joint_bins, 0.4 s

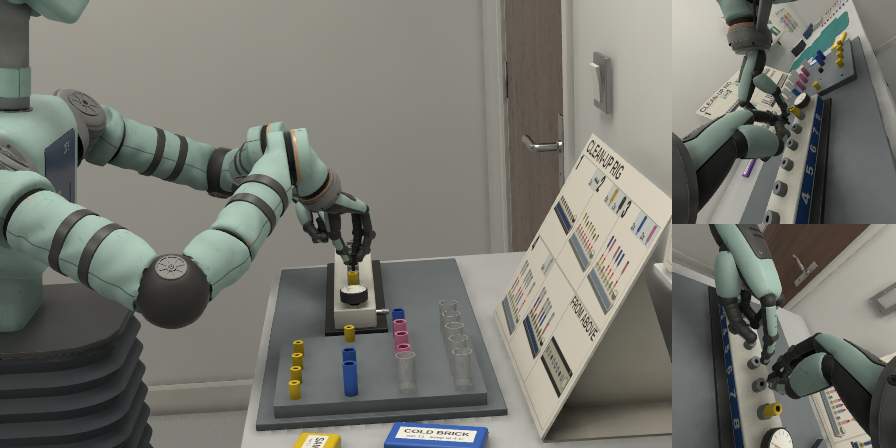R joints 61 39 -37 105 81 -91 49, 539 -62 102, 5 5 -100, 77 64 7, 6, tips 13 30 105, 20 50 106, 5 47 105. L joints 58 40 -44 114 70 -72 43, 498 8 91, 17 -20 -97, -62 74 -26, 0, tips 28 -65 80, 24 -92 102, 5 -34 53. Torso joints 238. Base. Camera 549 -1659 576, -2 97 -26, 100 0 -7

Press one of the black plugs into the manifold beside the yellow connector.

125 128 127 130 125 130 127 0 128 128 128 128 128 128 128 128 128 128 128 128 128 128 128 128 0 128 128 128 128 128 128 128 128 128 128 128 128 128
